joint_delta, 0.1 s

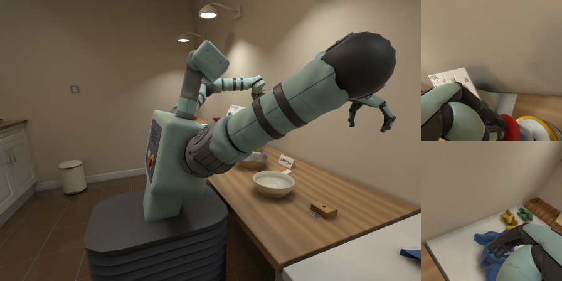R joints 150 83 -109 110 -136 119 -94, 538 -309 1103, 33 12 -94, 32 -95 0, 60, tips 12 3 104, 18 75 106, 3 75 105. L joints 134 68 -114 69 -123 98 -132, 659 389 1059, 1 0 -100, -58 -82 0, 0, tips 12 -35 104, 18 -42 105, 3 -41 105. Torso joints 140. Base. Camera -73 -658 1210, 35 90 -25, 93 -37 -2

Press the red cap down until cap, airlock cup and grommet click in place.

R497489501489502499499501t500500500i500500500m500500500 L476495503490504481508500t501490496i499508497m501502499 T499 B500500500
